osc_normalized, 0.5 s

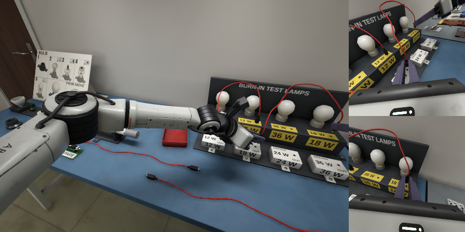R 707 -436 124, 86 5 -50, 6 -100 0, 12. L 632 -172 85, 47 -72 -51, -84 -55 0, 12. Base. Camera 157 20 453, 82 19 -55, 22 -97 0

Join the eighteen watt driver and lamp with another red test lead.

[-0.003, -0.018, -0.121, 0.000, 0.000, 0.000, 1.00, 0.020, 0.007, -0.126, 0.000, 0.000, 0.000, 1.00, 0.000, 0.000, 0.000]
